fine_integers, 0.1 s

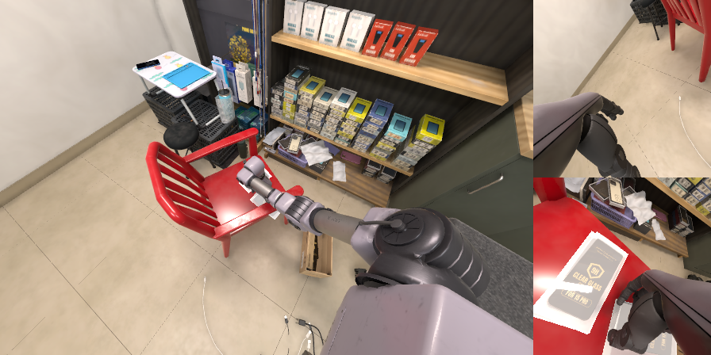R 502 -394 337, 10 47 -88, -39 -80 -47, 25, tips 15 19 124, 23 74 126, 5 44 74, -11 40 66, -27 38 60. L 319 330 527, -12 19 -97, -99 4 13, 96, tips 15 12 123, 26 -105 124, 5 -106 125, -16 -106 122, -40 -102 103. Base. Head -54 59. Camera 200 -56 1207, 30 -42 -85, -81 -58 0
50234,-39402,33743,-25850,5591,-52,2507,1500,1890,12430,2290,7395,12580,500,4399,7423,-1132,4020,6592,-2702,3755,5988,31916,32961,52698,-21165,22365,3478,9600,1503,1200,12308,2592,-10545,12443,500,-10622,12529,-1612,-10634,12168,-3973,-10204,10318,0,0,0,-9486,10212

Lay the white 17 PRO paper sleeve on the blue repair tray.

50696,-38032,33648,-25883,4777,175,2523,1497,1854,12426,2281,7507,12593,500,4401,7431,-1132,4008,6621,-2704,3756,5925,31934,32967,52708,-21166,22366,3470,9600,1500,1199,12308,2592,-10545,12443,500,-10621,12529,-1612,-10634,12168,-3973,-10203,10318,5,11,0,-9488,10210
